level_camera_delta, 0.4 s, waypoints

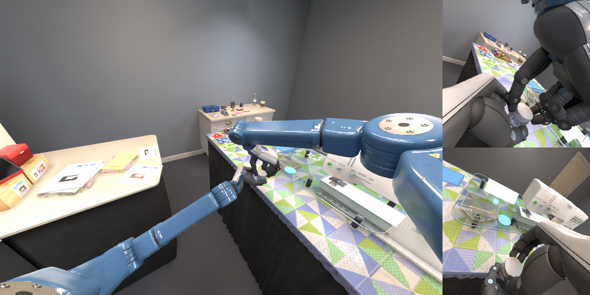R 214 488 606, 4 100 3, 100 -4 0, 40, tips 22 35 177, 34 96 178, 8 95 177, -14 61 79, -31 59 72. L 209 519 602, 90 37 22, 24 1 -97, 22, tips 23 -39 176, 20 -101 178, 9 -63 89, -14 -61 80, -31 -59 72. Camera 638, 0 49 87, 100 0 0

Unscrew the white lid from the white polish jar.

R500500499500488500483t505557476i496469489m499474489r500500500l501500501 L499501501500500500485t505448477i511558474m500500500r500500500l501500500
